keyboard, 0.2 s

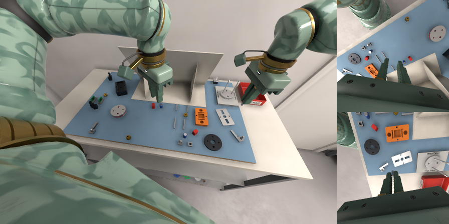R 275 284 279, 0 100 0, 0 0 100, 7. L -40 270 280, 0 100 0, -63 0 78, 24. Base. Head 30 52. Camera 473, 0 79 62, 100 0 0

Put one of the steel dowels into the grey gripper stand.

R> x6 B 1 -4 0.4
